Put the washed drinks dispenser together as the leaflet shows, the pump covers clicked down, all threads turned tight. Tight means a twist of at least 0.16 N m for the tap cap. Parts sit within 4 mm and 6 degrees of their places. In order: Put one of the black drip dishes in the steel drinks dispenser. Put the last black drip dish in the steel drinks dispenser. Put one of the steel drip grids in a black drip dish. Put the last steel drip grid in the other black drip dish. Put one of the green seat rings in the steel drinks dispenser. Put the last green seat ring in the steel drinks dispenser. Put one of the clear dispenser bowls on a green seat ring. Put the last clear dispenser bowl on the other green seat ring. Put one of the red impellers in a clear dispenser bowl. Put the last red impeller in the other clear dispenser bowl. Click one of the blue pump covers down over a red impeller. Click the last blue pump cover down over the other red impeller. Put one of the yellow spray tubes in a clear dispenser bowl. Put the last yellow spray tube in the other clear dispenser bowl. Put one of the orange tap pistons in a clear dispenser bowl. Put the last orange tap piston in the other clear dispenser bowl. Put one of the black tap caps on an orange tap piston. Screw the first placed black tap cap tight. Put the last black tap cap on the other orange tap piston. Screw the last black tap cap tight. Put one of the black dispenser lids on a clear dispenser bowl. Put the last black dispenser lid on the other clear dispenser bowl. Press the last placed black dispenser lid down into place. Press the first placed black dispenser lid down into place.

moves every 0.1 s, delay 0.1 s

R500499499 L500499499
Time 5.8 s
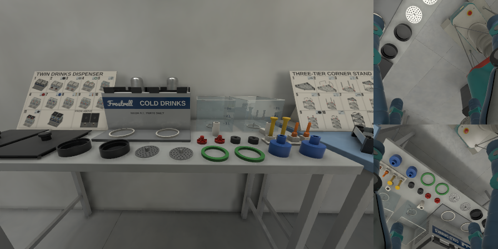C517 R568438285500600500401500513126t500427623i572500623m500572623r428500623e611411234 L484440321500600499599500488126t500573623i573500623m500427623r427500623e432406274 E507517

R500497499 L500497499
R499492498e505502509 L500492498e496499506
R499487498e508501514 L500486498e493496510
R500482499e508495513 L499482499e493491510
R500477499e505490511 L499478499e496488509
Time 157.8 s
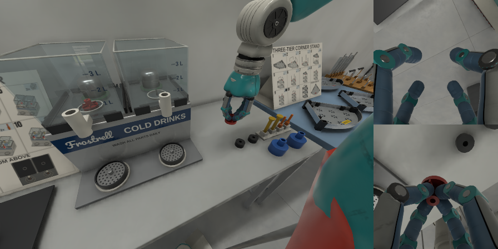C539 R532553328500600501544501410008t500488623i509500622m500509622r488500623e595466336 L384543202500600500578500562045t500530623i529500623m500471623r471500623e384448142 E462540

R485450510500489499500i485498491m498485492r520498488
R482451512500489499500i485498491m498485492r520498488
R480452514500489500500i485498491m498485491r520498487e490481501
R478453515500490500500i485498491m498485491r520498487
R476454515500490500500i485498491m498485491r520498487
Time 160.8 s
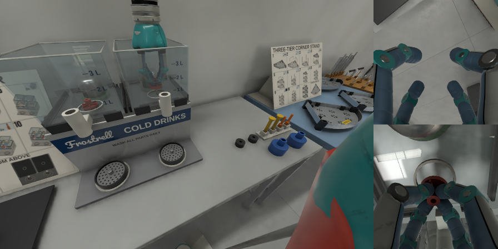C539 R476535342498600499586501448008t500488623i509500622m500509623r488500622e547464344 L384543202500600500578500562045t500530623i529500623m500471623r471500623e384448142 E462540

R500504499t499515491i487496493m496487493r520496487
R500504499t499515491i487496493m496487493r520496487
R501504500t499515491i487496493m496487493r520496487
R501505500t499515491i487496493m496487493r520496487
R500505500t499515491i487496493m496487493r520496487
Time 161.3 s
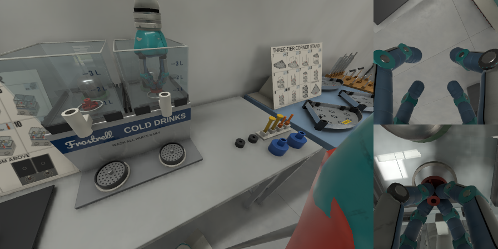C539 R476537342498600499586502448008t500488623i509500623m500510623r488500622e548466344 L384543202500600500578500562045t500530623i529500623m500471623r471500623e384448142 E462540

R500504499t499515491i487496493m496487493r520496487
R501504499t499515491i487496493m496487493r521496487
R501504499t499515491i487496493m496487493r521496487
R501504500t499515491i487496493m496487493r521496487
R500504500t499515491i487496493m496487493r520496487
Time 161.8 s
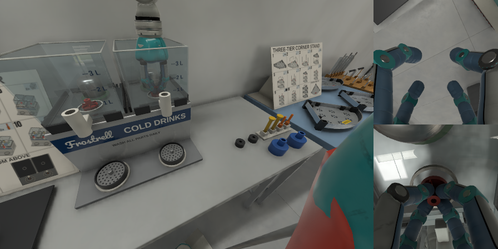C539 R476541342498600499586502448008t500488623i509500623m500510623r488500622e547468344 L384543202500600500578500562045t500530623i529500623m500471623r471500623e384448142 E462540

Rt499515491i487495493m496487493r521496487
R501499499t499515491i487495493m496487493r521496487
Rt499515491i488495493m496487493r521496487
R501499500t499515491i488495493m496487493r521496487
Rt499515491i488495493m496487493r521496487
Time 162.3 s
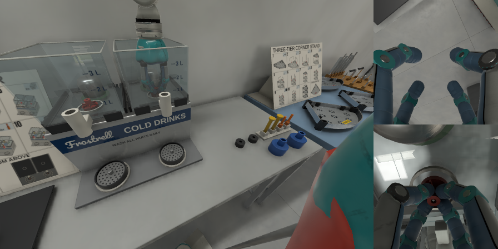C539 R476541342498600499586502448008t500488623i509500623m500510623r488500622e547468344 L384543202500600500578500562045t500530623i529500623m500471623r471500623e384448142 E462540

Rt499515491i488495494m496487493r521496487
Rt499515491i488495494m496487493r521496487
Rt499513492i490497495m497489494r518498489
Rt500505497i495498498m498495498r508498496
Rt500499500i501500500m500501500r499500500
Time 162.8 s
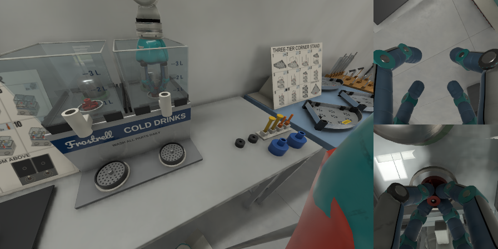C539 R476541342498600499586502448008t500488623i509500623m500510623r488500622e547468344 L384543202500600500578500562045t500530623i529500623m500471623r471500623e384448142 E462540

Rt500498500i502500500m500502500r498500500
Rt500497500i503500500m500503500r498500500
Rt500497500i504500500m500504500r497500500
R500499499t500495500i507500500m500507500r495500500
Rt500497500r496500500
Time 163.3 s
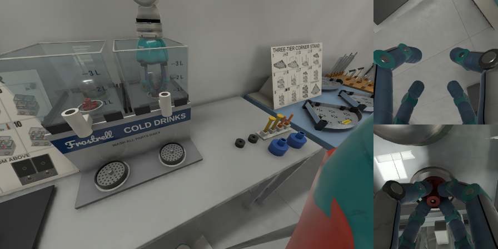C539 R476541342498600499586501448016t500484623i513500623m500514623r484500623e547468344 L384543202500600500578500562045t500530623i529500623m500471623r471500623e384448142 E462540

Rr498500500
hold
hold
hold
R500489500
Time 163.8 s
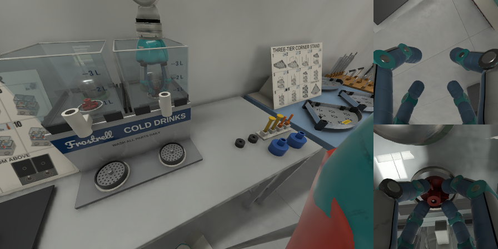C539 R476541342498600499586502448024t500482623i518500623m500519623r481500623e547468344 L384543202500600500578500562045t500530623i529500623m500471623r471500623e384448142 E462540

R500477500
R500466500
R500459499
R501457499
R502457500
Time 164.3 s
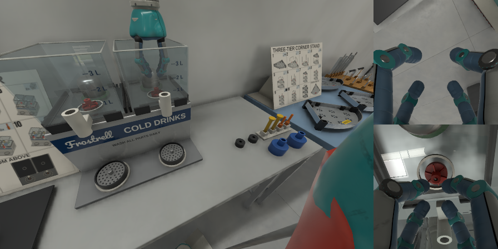C539 R475526342497600499586502448024t500482623i518500623m500519623r481500623e548462344 L384543202500600500578500562045t500530623i529500623m500471623r471500623e384448142 E462540

R509461502500502500500e511479498
R519465505500506500500t500495500i505500500m500504500r496500500e519479498
R529469507500509500500t500493500i507500500m500507500r493500500
R537474508499511499500
R544483506499512499500i504500500
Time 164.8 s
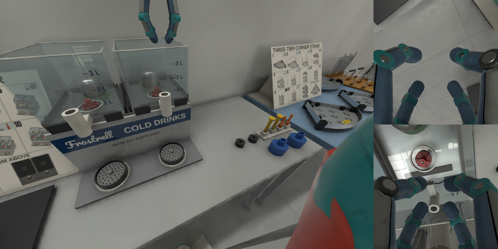C539 R487506345497600499579502439035t500476623i524500623m500524623r476500623e561450343 L384543202500600500578500562045t500530623i529500623m500471623r471500623e384448142 E462540

R549494503500513500500
R552502501500513500500
R553507500500513499500
R552511499499513499500
R551513498499513499500
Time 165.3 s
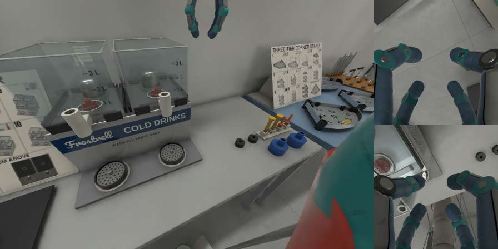C539 R514508346498600500562501421038t500475623i526500623m500526623r474500623e587449337 L384543202500600500578500562045t500530623i529500623m500471623r471500623e384448142 E462540

R550514498500513500500
R550515497500513500500
R550517496500513499500
R549519496500513499500
R547522495500513499500
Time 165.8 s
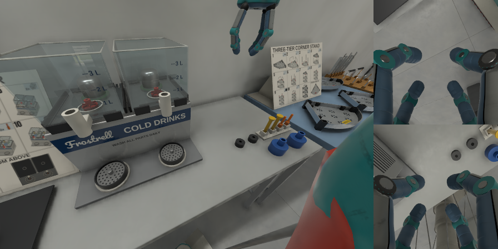C539 R538516345498600500543501410038t500475623i526500623m500526623r474500623e606449325 L384543202500600500578500562045t500530623i529500623m500471623r471500623e384448142 E462540

R546524493499513500500
R543526491499513500500
R541529490500513499500
R537533487500513499500
R533537485500513500500
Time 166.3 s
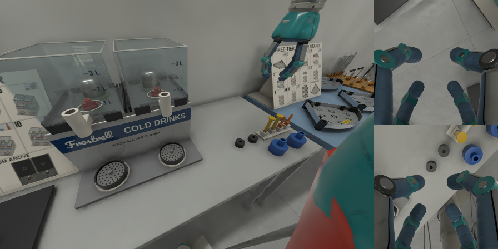C539 R564534340499600500517500402038t500475623i526500623m500526623r474500623e620445309 L384543202500600500578500562045t500530623i529500623m500471623r471500623e384448142 E462540

R528539483500513500500
R522541481500513500500
R518544479500513500500
R516544479500512499500
R515543481500508499500
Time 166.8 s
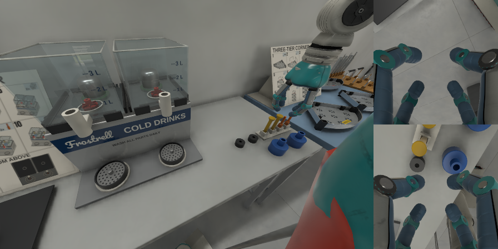C539 R575555331499600500496500400038t500475623i526500623m500526623r474500623e620447309 L384543202500600500578500562045t500530623i529500623m500471623r471500623e384448142 E462540

R513540483500504500500
R509532488
R504522494
R501511498
hold
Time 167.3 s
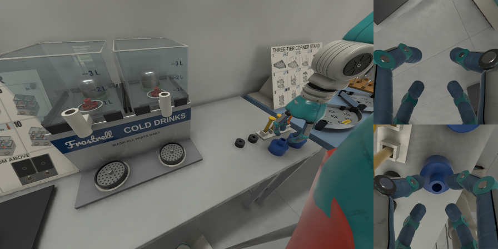C539 R580573325500600500490500401038t500475623i526500623m500526623r474500623e617457318 L384542202500600500578500562045t500530623i529500623m500471623r471500623e384448142 E462540

hold
hold
R501506500
R501514500
R500517499
R500514499
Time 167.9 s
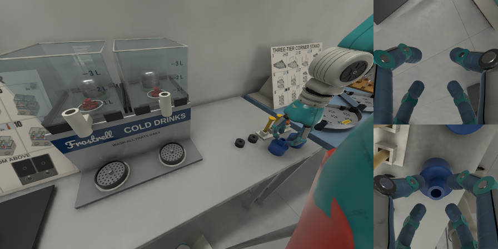C539 R580576325500600500490500401038t500475623i526500623m500526623r474500623e616459319 L384543202500600500578500562045t500530623i529500623m500471623r471500623e384448142 E462540

R500508500
hold
R500499500
Rt500504500i496500500m500496500r504500500
Rt500511500i488500500m500488500r511500500
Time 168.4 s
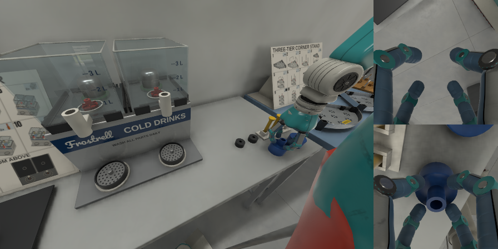C539 R580580325500600500490500401037t500475623i525500623m500526623r474500623e615463321 L384543202500600500578500562045t500530623i529500623m500471623r471500623e384448142 E462540

Rt500511500i488500500m500488500r511500500
R501499500499500500500t500510500i489500500m500489500r512500500
Rt500507497i489500495m500489495r511500495
R500499500t500516490i477500485m500476484r523500485
Rt500524482i467500472m500465471r534500472
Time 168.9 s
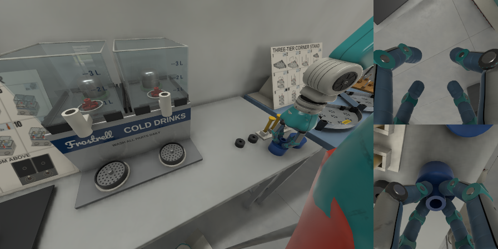C539 R580580325500600500490500401015t500486623i514500623m500515624r485500623e615463321 L384543202500600500578500562045t500530623i529500623m500471623r471500623e384448142 E462540

Rt500525481i466500471m500465470r534500471
Rt500524482i467500472r533500472
Rt500519488i473500481m500471479r527500481
Rt500516490i476500484m500474482r524500484
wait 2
R500488500
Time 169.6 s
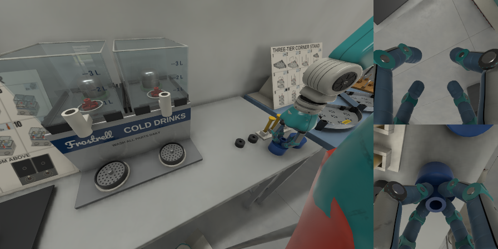C539 R580580325500600500490500401013t500487622i513500622m500514622r486500622e615463321 L384543202500600500578500562045t500530623i529500623m500471623r471500623e384448142 E462540

R500476500
R498462503501497500500
R496452507501493500500
R495448512500491500500
R492448516500490500500t500518488i474500482m500472480r526500482
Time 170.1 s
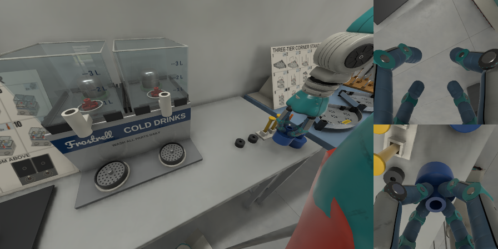C539 R579563327500600500496500400013t500487622i513500622m500514622r486500622e619449311 L384543202500600500578500562045t500530623i529500623m500471623r471500623e384448142 E462540

R490449520500490500500t500521486i471500478m500469476r529500478
R488452523500490500500t500523484i469500475m500467473r532500475
R486454527500491500500t500524483i467500473m500466471r533500473
R485456531500491500500t500522485i470500477m500468475r531500477
R482458531500490500500t500517490i476500484m500474482r524500484
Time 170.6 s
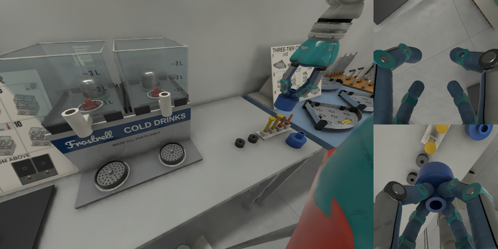C539 R573539337500600500513500401013t500487622i513500622m500514622r486500622e621442304 L384543202500600500578500562045t500530623i529500623m500471623r471500623e384448142 E462540

R478460529500490500500
R472463524500491500500
R466465519500491500500t500517489
R460467512500491500500
R456470506500491500500
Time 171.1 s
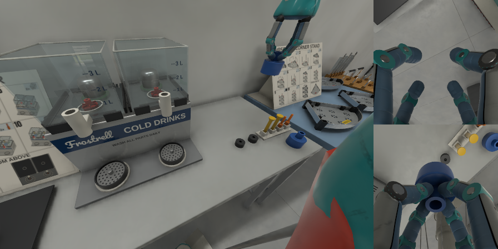C539 R559518351500600500530500405013t500487622i513500622m500514622r486500622e617445312 L384542202500600500578500562045t500530623i529500623m500471623r471500623e384448142 E462540

R453473501500491500500
R451476496500491500500e470505530
R449479492500490500500
R448481489501490500500
R449484487500491500500
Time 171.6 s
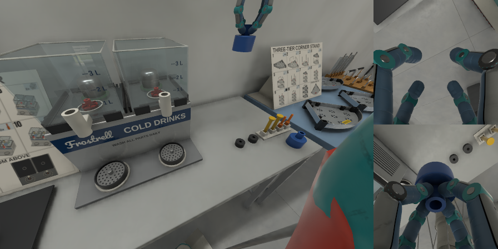C539 R531503350500600500548500412013t500487622i513500622m500514622r486500622e598449331 L384543202500600500578500562045t500530623i529500623m500471623r471500623e384448142 E462540

R449485485500491500500
R449486483500490500500e453499520
R449488482500490500500e451497516
R449489482500491501500
R449490482500491501500
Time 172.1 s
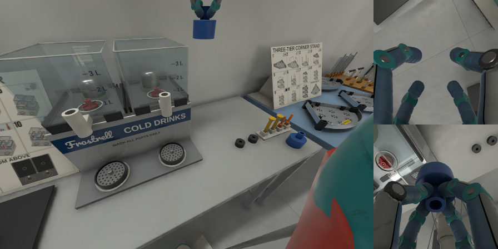C539 R506497343500600500562499421013t500487622i513500622m500514622r486500622e578449340 L384543202500600500578500562045t500530623i529500623m500471623r471500623e384448142 E462540

R449490483501490500500
R448491483501490500500
R448493483500491501500e446498497
R448495483500491501500e448498493
R448498484500490501500e447499489
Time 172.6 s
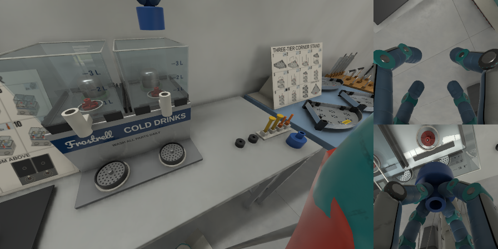C539 R475493333500600500576500435013t500487622i513500622m500514622r486500622e543449341 L384543202500600500578500562045t500530623i529500623m500471623r471500623e384448142 E462540

R447501485500490500500t500519488i475500482m500473480r526500482e447502485
R448507487501491500500e449505482
R450514488501492501500t500521486i472500479m500470477r529500479e452509480
R452519490501495501500t500523483i469500475m500467473r532500475e456513478
R456522492t500524482i468500473m500466471r533500473e459514476
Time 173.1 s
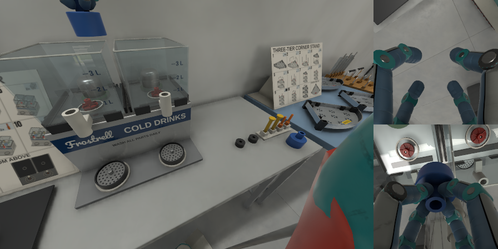C539 R449496326501600500585499447013t500487622i513500622m500514622r486500622e521451333 L384543202500600500578500562045t500530623i529500623m500471623r471500623e384448142 E462540

R468523494
R480523496
R492528499500500501500t500521485i470500477m500468475r531500477
R498536500t500516489i477500484m500474482r524500484
R501542499
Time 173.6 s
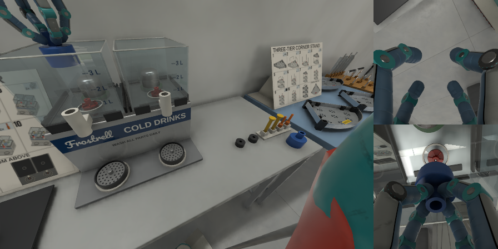C539 R434510323500600500586500448013t500488621i512500622m500514622r486500622e507459325 L384542202500600500578500562045t500530623i529500623m500471623r471500623e384448142 E462540

R501542499
R501535499t500517490e498516500
R501525499e498510499
R500512499t500518488i475500482m500472480r526500482e498506499
Rt500517489i476500484m500474482r524500484e500504500
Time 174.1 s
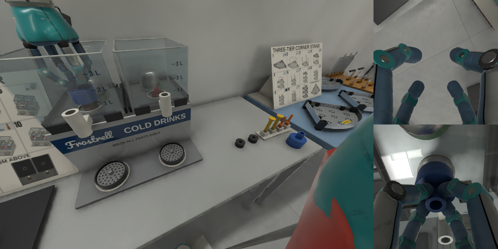C539 R434530323500600500586500448013t500487621i513500622m500514622r486500622e506469325 L384543202500600500578500562045t500530623i529500623m500471623r471500623e384448142 E462540

hold
Rt500517490
hold
hold
R502500499
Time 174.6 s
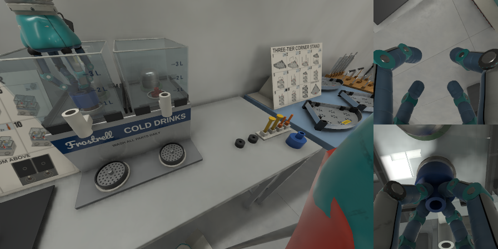C539 R434531323500600500586500448013t500487621i513500622m500514622r486500622e506470325 L384543202500600500578500562045t500530623i529500623m500471623r471500623e384448142 E462540

R502502499
hold
hold
hold
R501500499
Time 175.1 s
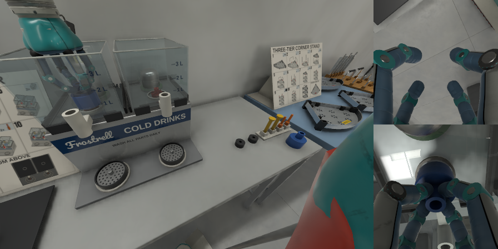C539 R434532323500600500586500448013t500487622i513500622m500514622r486500622e507470326 L384543202500600500578500562045t500530623i529500623m500471623r471500623e384448142 E462540

R501502499
R501504499
R500504499
R500504500
R501504500
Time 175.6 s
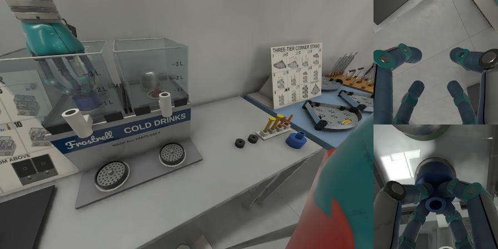C539 R434534323500600500586500448013t500487622i513500622m500514622r486500622e506472325 L384543202500600500578500562045t500530623i529500623m500471623r471500623e384448142 E462540

R501504499
Rt500520487i473500481m500471479r528500481
R501498499t500523483i469500475m500467473r532500475
Rt500523484i469500476
hold
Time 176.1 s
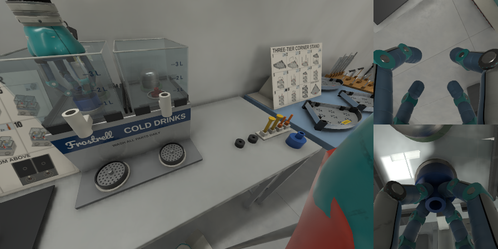C539 R434535323500600500586500448013t500487621i513500622m500513622r486500622e506472325 L384543202500600500578500562045t500530623i529500623m500471623r471500623e384448142 E462540

hold
hold
hold
R501500500t500518489i475499483m500473481r526499483
R501503500t500517490i477499485m500474482r524499484
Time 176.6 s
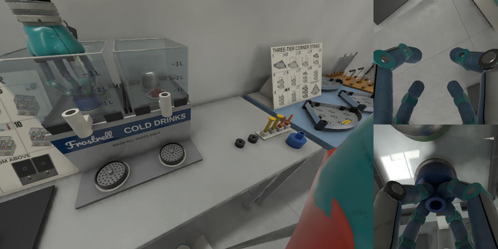C539 R434535323500600500586500448013t500487621i513500622m500513622r486500622e506472325 L384543202500600500578500562045t500530623i529500623m500471623r471500623e384448142 E462540

R501506499t500518489i475499483m500473481r526499483
R501508499t500521486i472499479m500470477r529499479
R501509499t500523484i469499476m500467474r532499476
R501510499t500524483i468499475m500466472r533499474
hold
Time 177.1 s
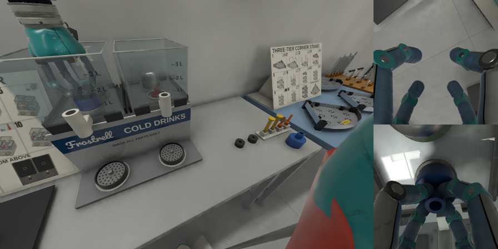C539 R434535323499600500585501448013t500487621i513500621m500513622r486500621e506473326 L384543202500600500578500562045t500530623i529500623m500471623r471500623e384449142 E462540

R501510499i467500472r533500473
hold
hold
R500497500t500514492i479500487m500479487r521500488
R501495499t500501499i498500499m500497499r502500499
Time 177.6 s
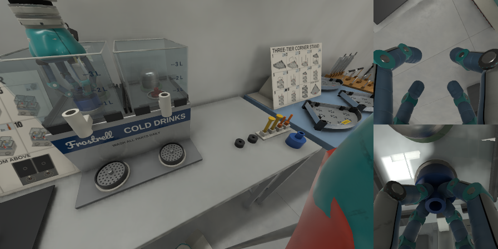C539 R434535323499600500585501448013t500487621i512500621m500513622r487500621e506473326 L384543202500600500578500562045t500530623i529500623m500471623r471500623e384449142 E462540

R501496499t500499500i501500500m500501500r499500500
Rt500498500i502500500m500502500r498500500
Rt500497499i503500499m500503499r498500499
Rt500495500i506500500m500506500r495500500
Rt500493501i507500501m500507501r494500501
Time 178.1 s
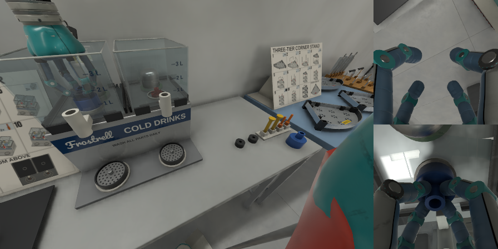C539 R434534323500600500586500448019t500483622i516500622m500516622r483500622e507472325 L384543202500600500578500562045t500530623i529500623m500471623r471500623e384448142 E462540

Rt500495501i506500501
Rt500497501r496500501
hold
Rm500501500
Rm500501500
hold
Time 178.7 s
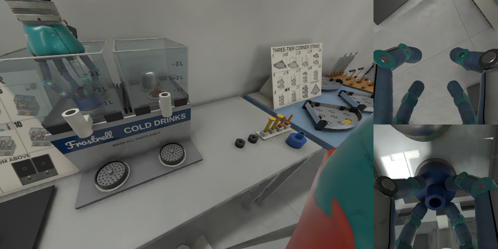C539 R434534323500600500586500448033t500477623i523500623m500523623r477500623e507472325 L384543202500600500578500562045t500530623i529500623m500471623r471500623e384448142 E462540

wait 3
R501499499
hold
R501499499
hold
hold
R500488499
R500476500
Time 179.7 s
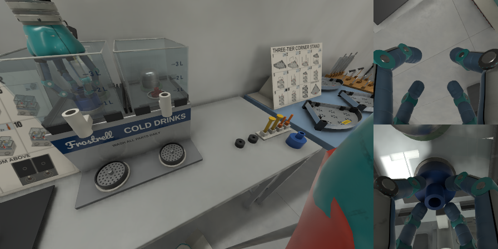C539 R435534323500600500586500448033t500477623i523500623m500523623r477500623e507472326 L384543202500600500578500562045t500530623i529500623m500471623r471500623e384448142 E462540

R500464500
R502458499
R506456500500501500500
R513458502500504500500t500498500i503500500m500502500r498500500e510475507
R526464505500509500500
